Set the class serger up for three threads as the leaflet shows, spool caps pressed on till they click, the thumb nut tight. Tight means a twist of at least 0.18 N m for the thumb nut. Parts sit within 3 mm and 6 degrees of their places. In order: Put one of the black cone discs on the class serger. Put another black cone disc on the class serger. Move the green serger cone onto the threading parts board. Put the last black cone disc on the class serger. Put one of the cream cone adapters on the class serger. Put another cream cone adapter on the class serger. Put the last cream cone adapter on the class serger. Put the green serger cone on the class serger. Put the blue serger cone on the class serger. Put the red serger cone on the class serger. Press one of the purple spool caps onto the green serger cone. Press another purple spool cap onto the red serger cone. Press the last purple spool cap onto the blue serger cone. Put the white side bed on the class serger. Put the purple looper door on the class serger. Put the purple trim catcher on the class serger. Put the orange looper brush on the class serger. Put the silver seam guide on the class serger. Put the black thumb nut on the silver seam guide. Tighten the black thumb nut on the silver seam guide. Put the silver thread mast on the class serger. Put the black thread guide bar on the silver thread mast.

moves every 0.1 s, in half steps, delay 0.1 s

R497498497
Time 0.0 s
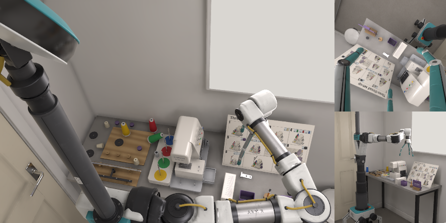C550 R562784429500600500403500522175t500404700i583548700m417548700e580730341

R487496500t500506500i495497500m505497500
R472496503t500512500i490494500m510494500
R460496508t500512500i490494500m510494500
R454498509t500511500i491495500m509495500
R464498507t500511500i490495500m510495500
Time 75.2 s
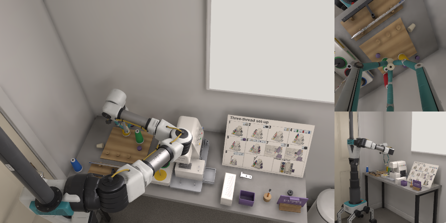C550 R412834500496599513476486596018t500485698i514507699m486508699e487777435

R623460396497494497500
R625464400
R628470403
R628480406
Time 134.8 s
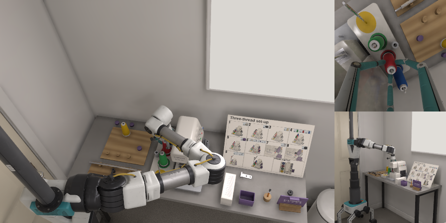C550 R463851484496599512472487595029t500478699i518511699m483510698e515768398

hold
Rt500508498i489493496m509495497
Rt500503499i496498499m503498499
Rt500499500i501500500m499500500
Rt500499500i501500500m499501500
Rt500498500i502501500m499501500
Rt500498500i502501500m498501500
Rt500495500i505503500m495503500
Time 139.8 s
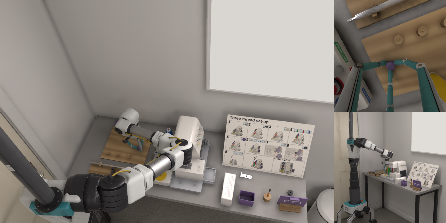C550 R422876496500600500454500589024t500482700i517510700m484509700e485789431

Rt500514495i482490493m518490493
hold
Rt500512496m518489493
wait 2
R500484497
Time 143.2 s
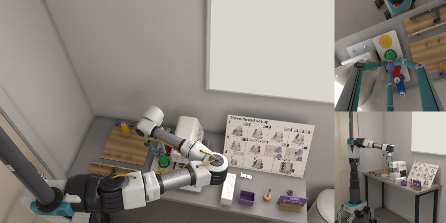C550 R458837464502600501454500589021t500485699i514509698m483509699e517763395

R498508499
hold
hold
hold
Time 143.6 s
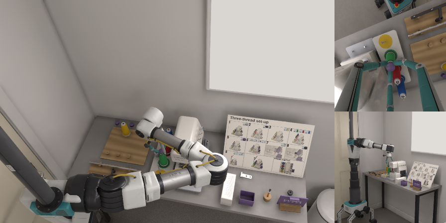C550 R458839464503600501454500589021t500485699i514509699m483509699e517764395

hold
R497502497
R497506497
R497510497
R497512497
R497512497
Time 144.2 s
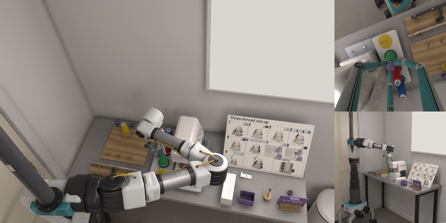C550 R458840464503600501454500589021t500485699i514509699m483509699e517764395

R497512497e503494497
Rt499506498i488499497m518492493e501494498
Rt499508498i487498497m520491493
Rt499509497i485497496m522490492
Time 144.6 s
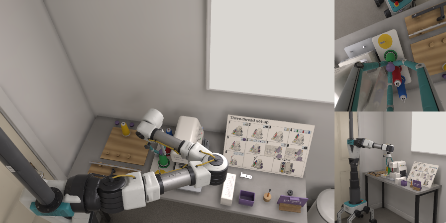C550 R458841464503600502454500589021t500485699i513508698m483509699e517764395

Rt499509497
Rt499509497
Rt499508498
Rt500504499i493499498m511495497
R497504497t500500501i500500501m500500501
Rt500499500i501501500m499500500
Rt500499500i501501500m499501500
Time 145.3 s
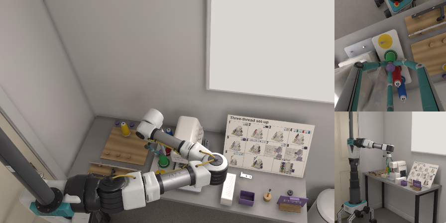C550 R458842464503600502454500589023t500485699i514509699m481510700e517763395

Rt500498499i502501499m499501499
Rt500497500i502501500m498501500
Rt500493501i505503501m496502500
Rt500493501i505502501m497502500
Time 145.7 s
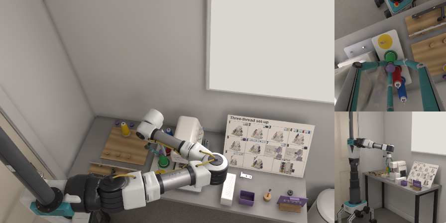C550 R458842464503600501454500589028t500482698i516510698m479511699e517764395

R498496499t500497500i503501501m501500500
R498484499t500499500
R496468499
R480456509
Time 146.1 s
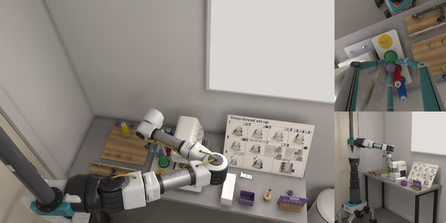C550 R458841464503600501454500589035t500476699i520512699m479512699e517764395

R458452520
R424458539
R395466556
R371478570
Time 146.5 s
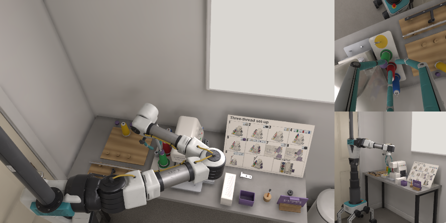C550 R451834468502600502454500589034t500476699i520512699m479512699e515764401

R357490577
R355502581
R355512583501502498500e392530621
R360522587504512501500e390526607
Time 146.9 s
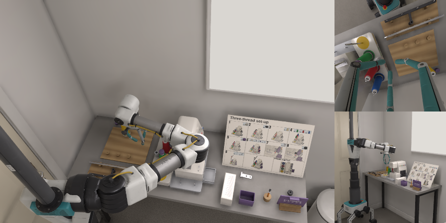C550 R429833481503600501454501589034t500476699i520512699m479512699e501770423

R363528590507526501500
R369536592512542502500
R373542596517554501500
R381548602519564502500
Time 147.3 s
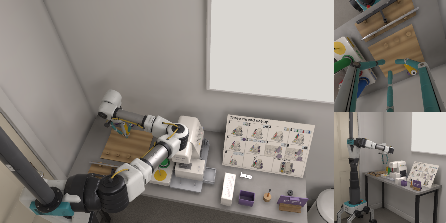C550 R406838497503600503469498595034t500476699i520512699m479512699e481775441

R387552607520568504500
R400556614521566506500
R410560620519560508500
R428564630516546505500e375516530
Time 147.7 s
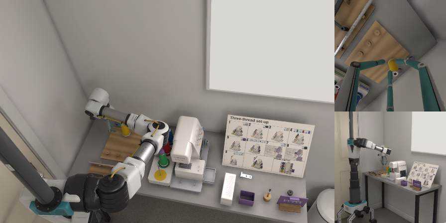C550 R388847516504599512506488599034t500476699i520512699m479512699e460781450

R449568636512528504500e370502531
R475574632509514502500
R498580617
R511576581
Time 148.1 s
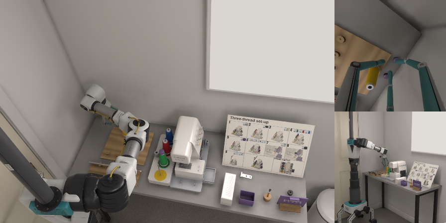C550 R380859538505599515522484596034t500476699i520512699m479512699e437782456

R512566546
R509546518
hold
hold
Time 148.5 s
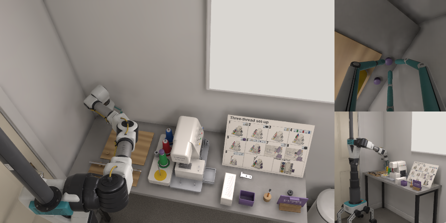C550 R381870546504599516523483596034t500476699i520512699m479512699e425784456

hold
hold
hold
hold
R501512498
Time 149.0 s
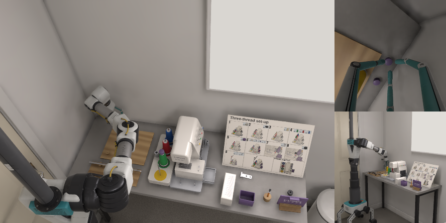C550 R381870547504598517523482596034t500476699i520512699m479512699e425784455

R501526498
R501538498
R498536499500500500500
R500526497
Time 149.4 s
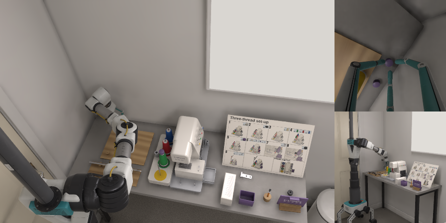C550 R382874547504598517523483596034t500476699i520512699m479512699e423786455

hold
hold
R500498497
hold
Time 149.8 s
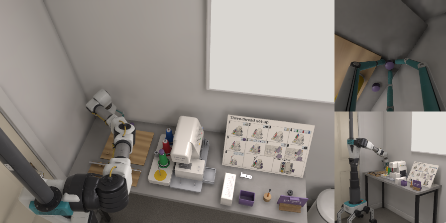C550 R382877547504599517523483596034t500476699i520512699m479512699e421787454

hold
Rt500504500i496498500m504498500
hold
Rt500504500i496498500m504498500
Rt500504500i496498500m504498500
Ri496497500m504498500
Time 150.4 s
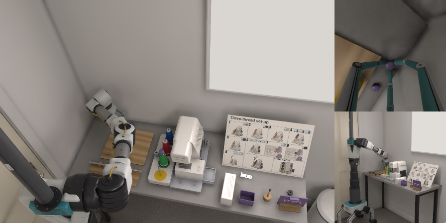C550 R382878547504598517523483596026t500480699i517510699m483510699e421787454

Ri496497499m504498499
Rt500507497i490494496m510494496
Rt500512495i483490493m517490493
Rt500513495i483490493
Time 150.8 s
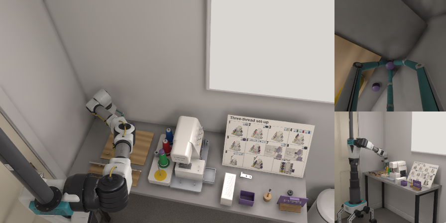C550 R382878547504598517523483596023t500482699i515509699m484509699e421787454

hold
hold
Rt500511497
R498498496
hold
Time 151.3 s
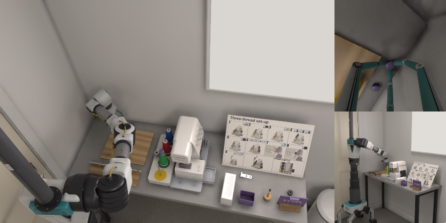C550 R382878547504598517523483596022t500482698i515509699m485509699e421787454

hold
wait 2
Ri485489494
R500498497
hold
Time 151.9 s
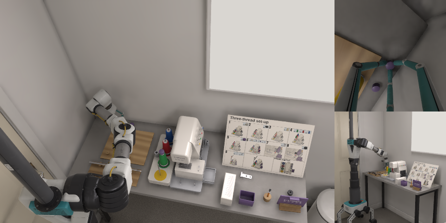C550 R382878547504598517523483596022t500482698i515509699m485508699e421787454

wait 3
R500500497
hold
hold
R499478494
R499454492500498500500
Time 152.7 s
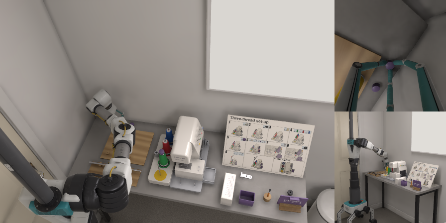C550 R382878547504598517523483596022t500482698i515509699m485508699e421787454

R505418478500494500500e570474513
R510394462500490500500
R523382436498486499500
R534382414497484500500
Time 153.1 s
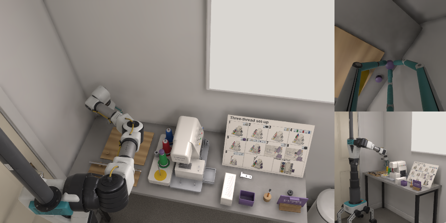C550 R383865543504598517519482596022t500482698i515509699m485508699e431784455

R548392397497482500500
R557402389497480500500e639480468
R570416385497478500500
R580424385497478500500
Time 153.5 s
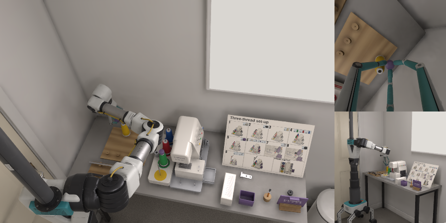C550 R391848527502598518509482598022t500482698i515509699m485508699e454781452

R591434388497478500500
R601440391496478499500
R610448399497476497500
R618454405497476497500e623466412
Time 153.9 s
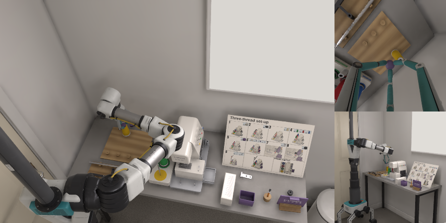C550 R406837509499598517497482598022t500482698i515509699m485508699e476778443

R625460413498476499500e621462402
R630464420497478500500e615458393
R635468429497480500500e605460387
R638472437498482499500e597454380
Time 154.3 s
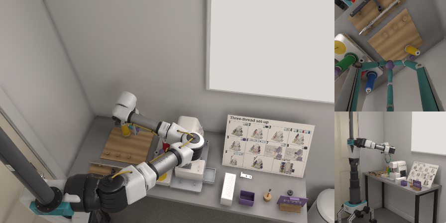C550 R427831495497598517484483597022t500482698i515509699m485508699e497773427

R642480445498482499500i485489493
R644488452498484499500
R631504462498488499500
R611520471
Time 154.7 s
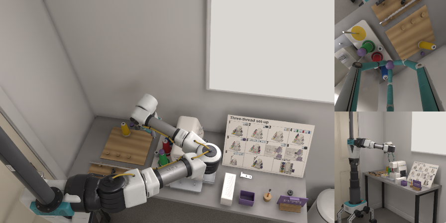C550 R451828486496599516474483595022t500482698i515508699m485508699e512765407

R574536482
R540540492
R514530496
hold
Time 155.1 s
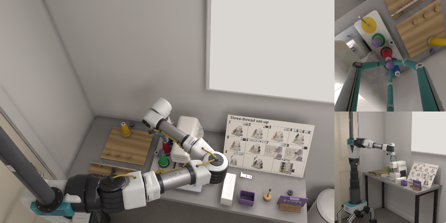C550 R463834484496599516472484595022t500482698i515508699m485508699e517763396

hold
hold
R497498497
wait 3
R496498499
hold
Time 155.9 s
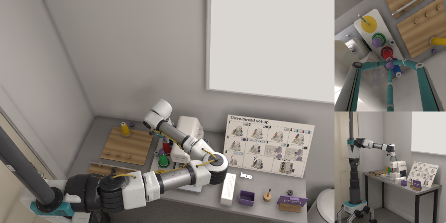C550 R464835484496599516472484595022t500482698i515508699m485508699e517763396

hold
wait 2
R496500499503498500500
R496504499
R496508499504500498500
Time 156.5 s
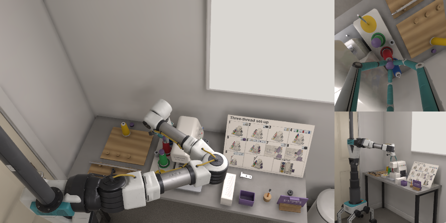C550 R463836484496599516472483594022t500482698i515508699m485508699e517763396

R497510497i485489494m515490494
R497510497
R497510497
hold
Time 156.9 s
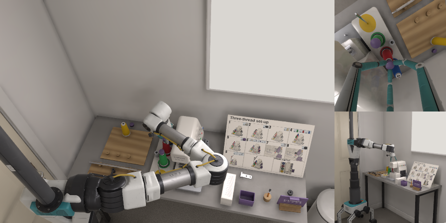C550 R463838484497598518472482594022t500482699i515508699m485508699e517764395

R498504499
hold
hold
hold
hold
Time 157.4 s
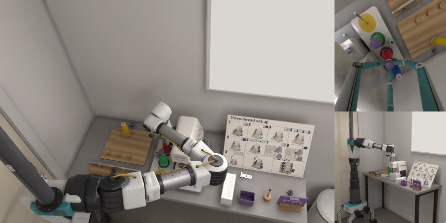C550 R463839484497598518472482594022t500482699i515508699m485508699e517764395

R498502499
R498506499
R498510499
R498512499
R498512499m514491495
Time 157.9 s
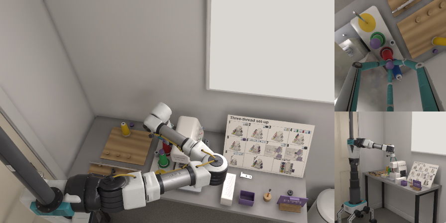C550 R463840484497598518472482594022t500481699i515508699m485508698e517765395

R498516499
hold
hold
hold
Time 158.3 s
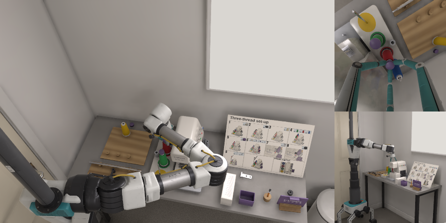C550 R463840484497598518472482594022t500482698i515507699m486508698e517765395

Rt500506499i492495498m507495498
R497508500t500499500i500500501m500500501
Ri501500500m499500500
Rt500498500i501501500m499501500
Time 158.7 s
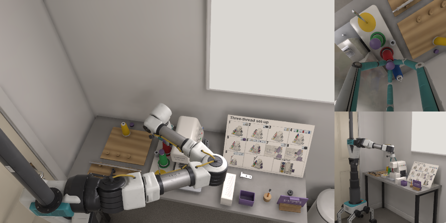C550 R463841484497598518472482594024t500480699i516508699m485508699e517765395

Rt500498500i501501499m498501499
Rt500498500i502501500m497502500
Rt500497500i503501500
Rt500498500i503502500m497502500
